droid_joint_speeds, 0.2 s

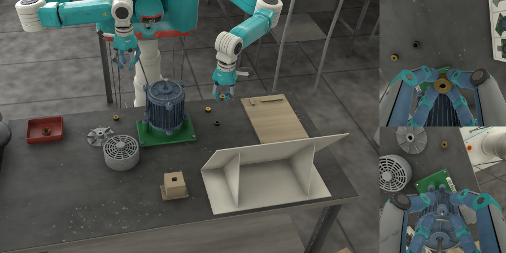R joints 86 44 -64 110 96 -96 -27, 395 -109 288, 0 0 -100, -35 94 0, 30, tips 0 -22 123, 21 0 123, 0 22 123, -22 0 123. L joints 77 46 -66 81 -94 92 79, 534 211 212, 0 -1 -100, 88 48 0, 17, tips 0 16 123, 16 0 123, 0 -15 123, -15 0 123. Torso joints 467. Base. Camera 1606 -150 1118, -71 16 -69, 19 98 4

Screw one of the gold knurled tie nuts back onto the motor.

[-0.41, 0.56, 0.02, 0.70, -0.15, 0.16, -0.12, 0.76, 0.000, 0.000, 0.000, 0.000, 0.000, 0.000, 0.000, 0.000, 0.000, 0.000, 0.000, 0.000, 0.29, 0.05, 0.17, 0.33, 0.22, 0.34, 1.21, 0.98, 0.000, 0.000, 0.000, 0.000, 0.000, 0.000, 0.000, 0.000, 0.000, 0.000, 0.000, 0.000, 0.000, 0.000, 0.000, 0.00]
